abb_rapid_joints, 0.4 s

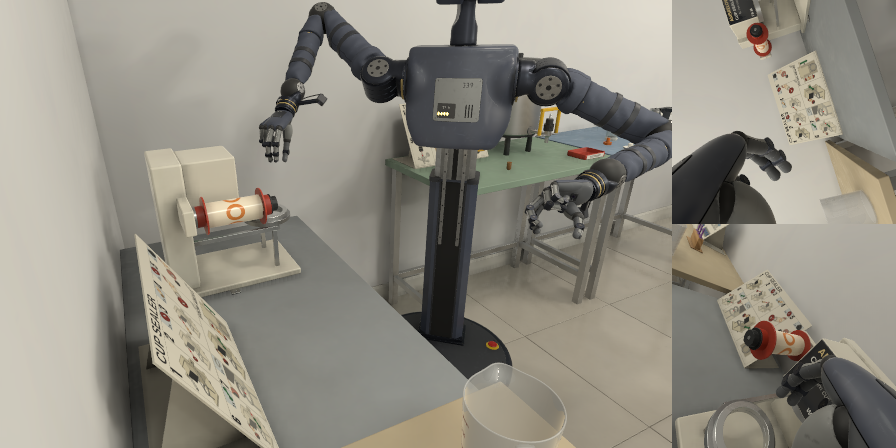R joints 44 139 -82 139 123 3 -25, 297 -461 300, 27 1 -96, 96 -4 26, 55, tips 15 11 125, 24 82 125, 6 82 126, -10 40 66, -21 39 60. L joints -10 66 -13 126 70 -8 -84, 498 240 246, 94 -3 -35, -2 99 -12, 58, tips 15 -10 124, 24 -83 125, 7 -83 125, -10 -40 66, -21 -39 59. Torso joints 746. Base. Camera 1432 78 634, -87 -29 -40, -30 95 -2
T_ROB_R: MoveAbsJ [44.3,139.2,-81.6,139.2,123.5,2.9,-25.2], vmax, fine, tool0;
T_ROB_R: g_MoveTo 55.5;
T_ROB_R: Set_thumb [15.0,11.4,124.5];
T_ROB_R: Set_index [23.8,81.8,125.4];
T_ROB_R: Set_middle [6.2,81.9,125.6];
T_ROB_R: Set_ring [-9.8,40.1,66.1];
T_ROB_R: Set_little [-21.4,39.1,59.6];
T_ROB_L: MoveAbsJ [-10.1,66.4,-12.9,125.8,69.7,-8.0,-84.1], vmax, fine, tool0;
T_ROB_L: g_MoveTo 58.4;
T_ROB_L: Set_thumb [14.7,-9.7,124.5];
T_ROB_L: Set_index [24.0,-83.0,125.1];
T_ROB_L: Set_middle [6.6,-83.2,125.1];
T_ROB_L: Set_ring [-9.9,-40.2,65.6];
T_ROB_L: Set_little [-21.0,-39.1,59.5];
Set_torso [746.0];
Set_base [0.0,0.0,0.0];

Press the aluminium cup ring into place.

T_ROB_R: MoveAbsJ [45.2,139.7,-81.6,139.4,123.3,1.9,-25.0], vmax, fine, tool0;
T_ROB_R: g_MoveTo 55.4;
T_ROB_R: Set_thumb [15.0,11.7,124.5];
T_ROB_R: Set_index [23.7,82.0,125.4];
T_ROB_R: Set_ring [-9.8,40.0,65.9];
T_ROB_R: Set_little [-20.7,39.2,59.0];
T_ROB_L: MoveAbsJ [-10.3,66.4,-12.8,125.9,69.6,-8.0,-84.0], vmax, fine, tool0;
T_ROB_L: g_MoveTo 58.8;
T_ROB_L: Set_thumb [14.7,-9.8,124.5];
T_ROB_L: Set_middle [6.6,-83.4,125.1];
T_ROB_L: Set_ring [-9.9,-40.1,65.3];
T_ROB_L: Set_little [-21.6,-39.1,59.6];
